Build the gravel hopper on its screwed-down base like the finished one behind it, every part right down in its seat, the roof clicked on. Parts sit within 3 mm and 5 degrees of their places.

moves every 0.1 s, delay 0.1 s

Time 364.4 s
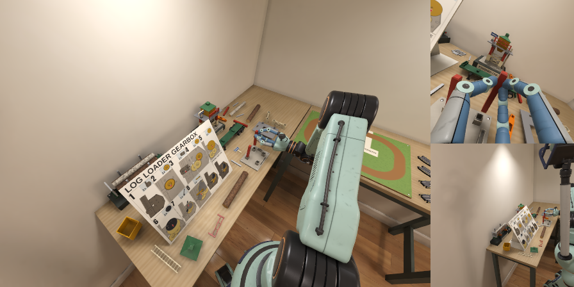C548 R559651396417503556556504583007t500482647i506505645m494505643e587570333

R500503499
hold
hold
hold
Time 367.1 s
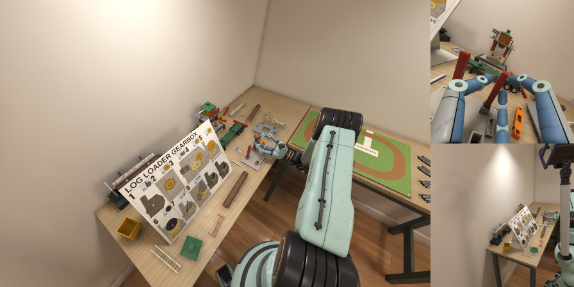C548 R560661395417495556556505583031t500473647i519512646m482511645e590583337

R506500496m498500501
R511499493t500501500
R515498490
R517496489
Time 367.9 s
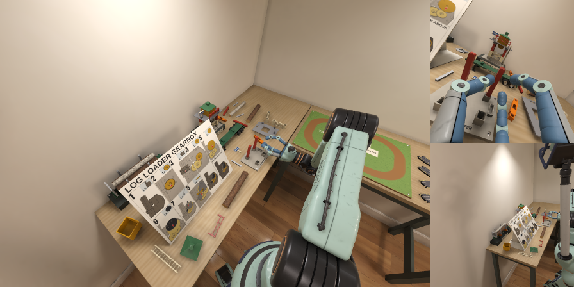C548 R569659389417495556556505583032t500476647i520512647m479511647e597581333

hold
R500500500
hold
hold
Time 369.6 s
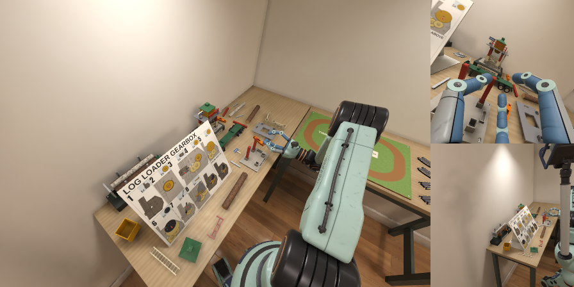C548 R570651389417495556556505583042t500471647i525514647m475514647e596574332

B522470500
B524467500
B524467500
B523469500
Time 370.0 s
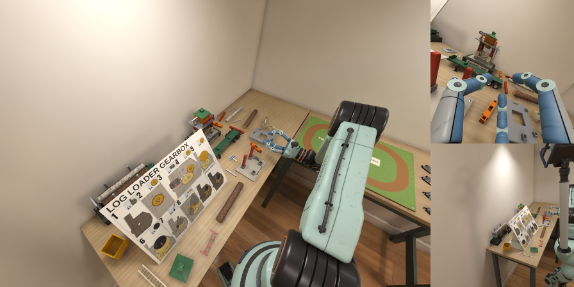C548 R570651389417495556556505583042t500471647i525514647m475514647e596574331

B520472500
B517476500
B513482500
B508489500
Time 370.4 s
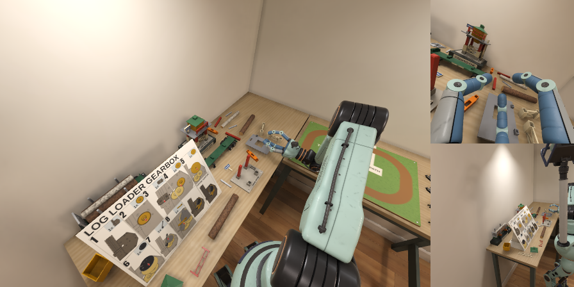C548 R570651389417495556556505583042t500471647i525514647m475514647e596574330

hold
hold
R496496507498500498500 B500500500
R493495519496501495500
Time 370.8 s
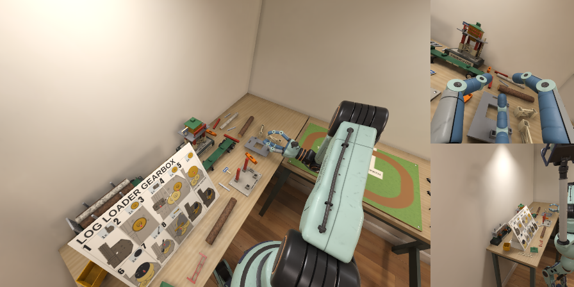C548 R570651389417495556556505583042t500471647i525514647m475514647e596574331

R489495528493501492500
R485494530490501489500
R482493531489501487500
R481493531489502487500
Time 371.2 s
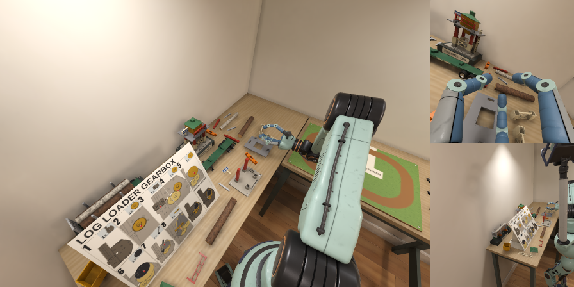C548 R566650397418507556557507582042t500471647i525514647m475514647e589567331

R481495530488502486500
R481496528488502486500
R480497526488502486500
R481498523488501486500
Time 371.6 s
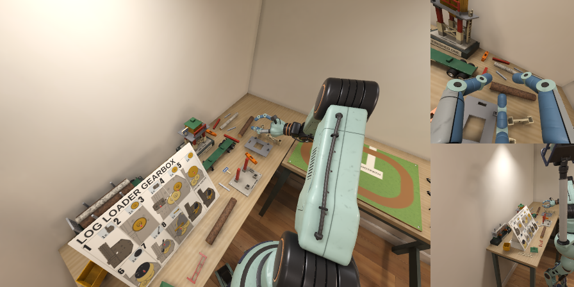C548 R557648412424536554560509579042t500471647i525514647m474514647e577558331

R481499521488501486500
R481500520488502487500
R481501518488502487500
R481501516488501486500
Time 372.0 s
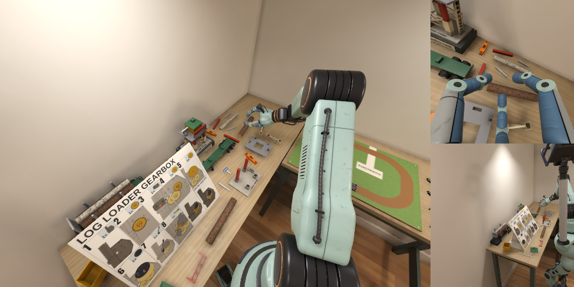C548 R549649422434560546564511576042t500471647i525514647m474514647e567553332

R481503513489501486500
R481504511489502487500
R481505509488502487500
R481506508488502487500
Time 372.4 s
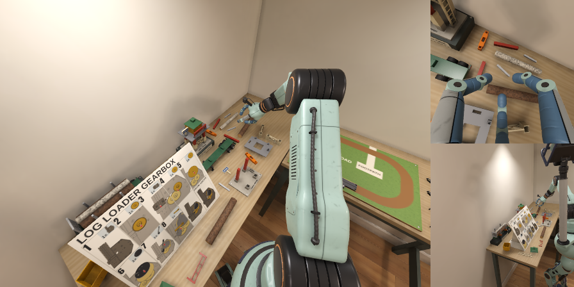C548 R541650427449579535567510573042t500471647i525514647m474514647e558554333

R481507506488502487500
R481508503489501486500
R481509501489501486500
R482511499488502487500
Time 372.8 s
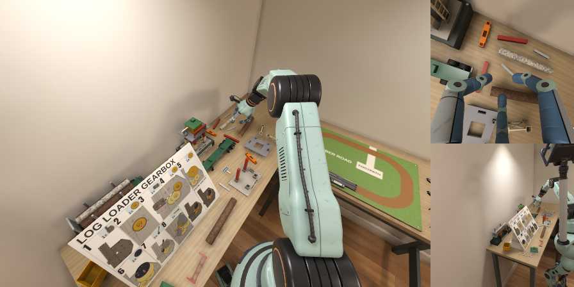C548 R534653429465591523570510570042t500471647i525514647m474514647e549560337

R482513497488502486500
R482516495488501486500
R484524492490501489500
R489530491493501492500
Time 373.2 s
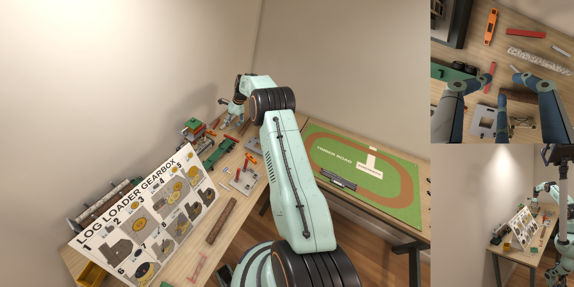C548 R526659428487599505574506567042t500471647i525514647m474514647e540572342

R494528493496501495500
R498521497
R500511500
R500504500
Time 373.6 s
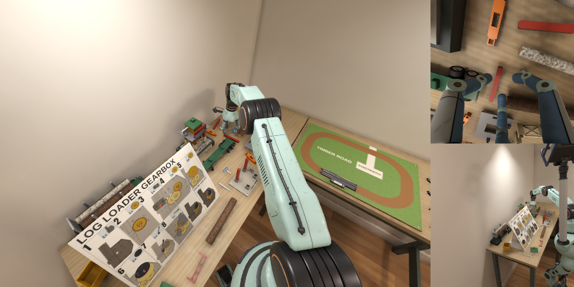C548 R523669425495600498575505566042t500471647i525514647m474514647e536581344

hold
R500500500
hold
hold
R499506499
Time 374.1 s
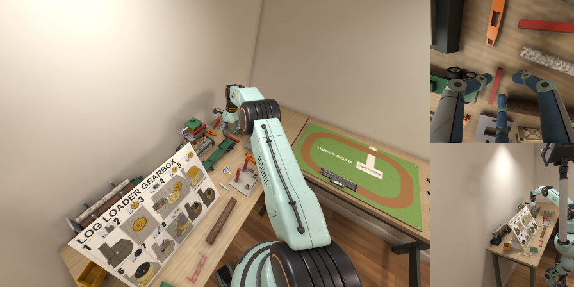C548 R523671425495600498575505566042t500471647i525514647m474514647e536581344

R498511499
R498513499
R499511500
R500509500
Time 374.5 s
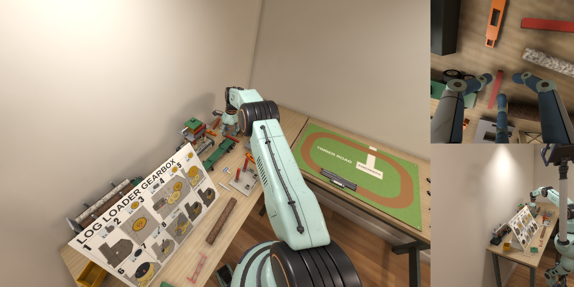C548 R523675425495600498575505566042t500471647i525514647m474514647e536583345

R500506500
R500503500
hold
Rt500506500i495497500m505497500
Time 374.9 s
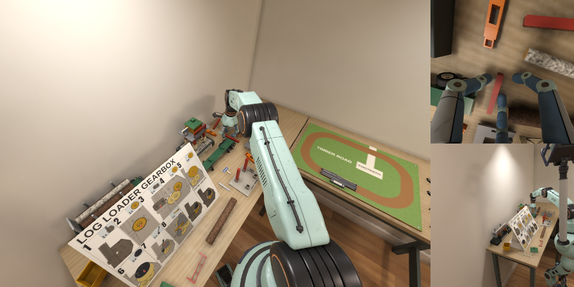C548 R522678425495600498575505566042t500471647i525514647m474514647e535585345

hold
Rt500506500i495497500m505497500
Rt500506500i495497500m505497500
Rt500506500i495497500m505497500
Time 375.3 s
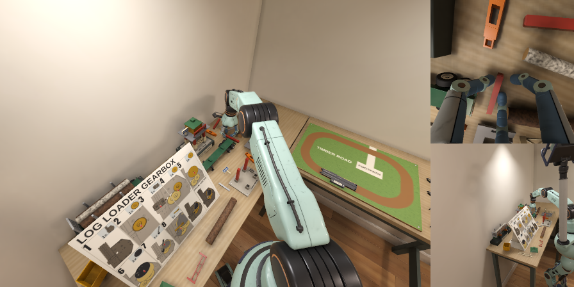C548 R522678425495600498575505566031t500477647i521512647m479512647e535585345

Rt500506500i495497500m505497500
Rt500506500i495497500m506497500
Rt500506500i495497500m506497500
Rt500503498i497498498m503498498
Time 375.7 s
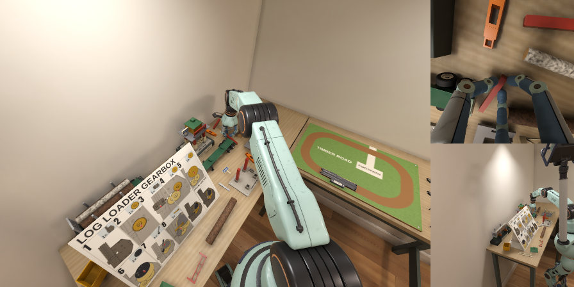C548 R522678425495600498575505566019t500484647i516509647m485509647e535585345

R500501500t500507496i492495495m506495495
Rt500511494i488492492m510492493
Rt500512494i488492493m511492493
R500500500i492493495
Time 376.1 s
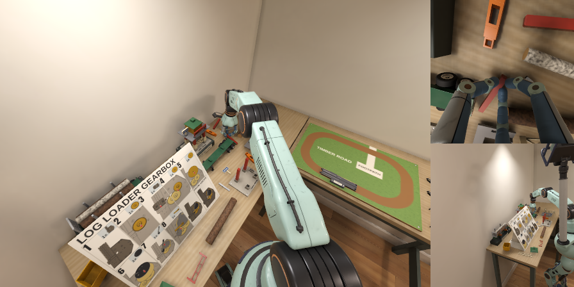C548 R522678425495600498575505566010t500485647i509508644m491507644e535585345

R500496500t500507497i499495499m503495498
R500490500i498496498m503496498
R499479501t500506498i496496498m504496498
R499472502t500504498i498498499m502498499
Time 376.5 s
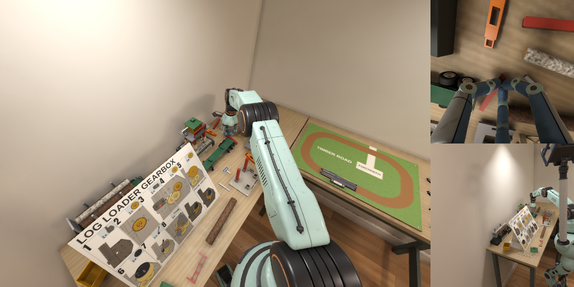C548 R522676425495600498575505566003t500489645i507505643m493505643e536583345

R499469503
R499471503
R499482502
R499494501
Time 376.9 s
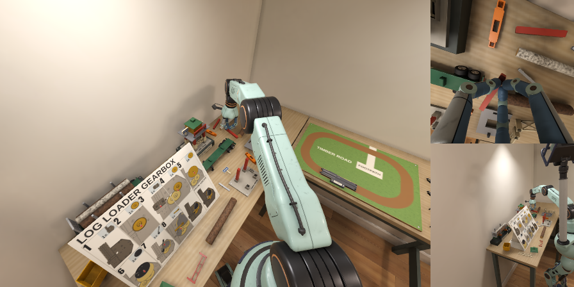C548 R522663426495600498575505566003t500489645i507505643m493505643e536578344

hold
hold
R501493496501499501500
R503484491502499503500
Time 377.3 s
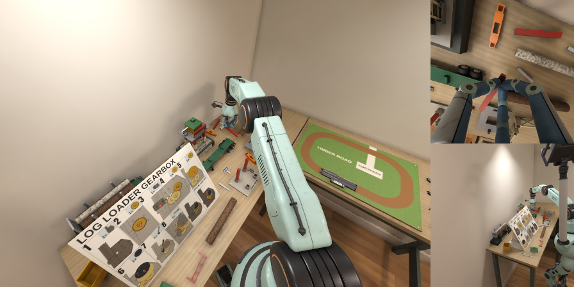C548 R522662426495600498575505566003t500489645i507505643m493505643e536578344

R505474485504499506500t500505497i497497498m503497498
R506470479506499508500t500504498i498498499m502498499
R508465473509498510500t500505498i497497498m503497498
R509463468510497512500t500506497i496496497m504496497
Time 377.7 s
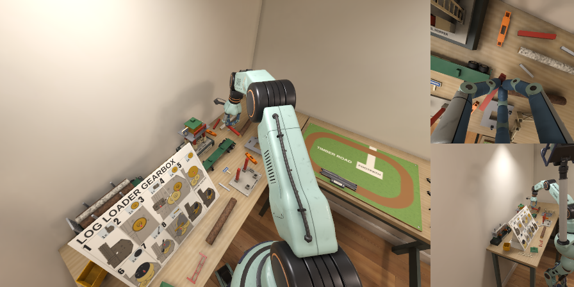C548 R523652420487599504573506568003t500489645i507505643m493505643e538560336

R511463463510497513500t500507496i495496496m506496496
R511467462510497513500i494495496m506495496
R511472463510497513500
R510477465510497513500
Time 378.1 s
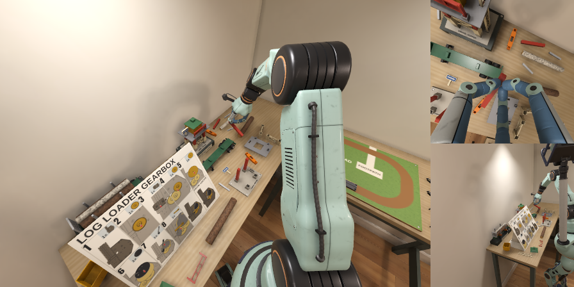C548 R526638408471594518569508571002t500489645i506505643m494505643e545535318

R510481466510497513500t500508496
R510484467509497513500
R509488467509497513500
R509491467510496512500
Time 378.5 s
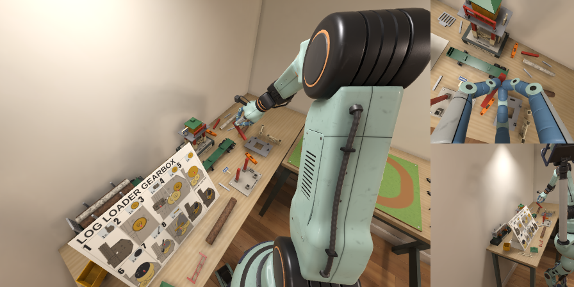C548 R531627391451581531564510576002t500488645i506505643m494505643e550524303

R509494465511496513500
R510497463511496514500
R510501464511496514500
R510506464511496514500
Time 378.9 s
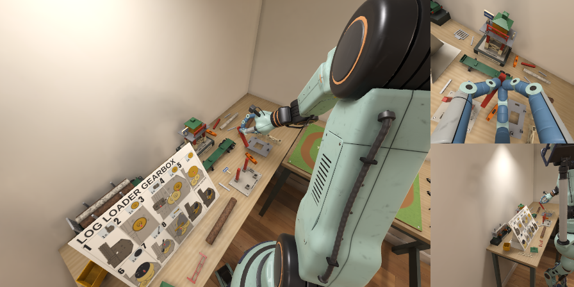C548 R534623376434564540559509581002t500489645i506505643m494505643e554520296

R510511463511497514500
R510514462512497514500
R510518462512496514500
R510522463512496514500
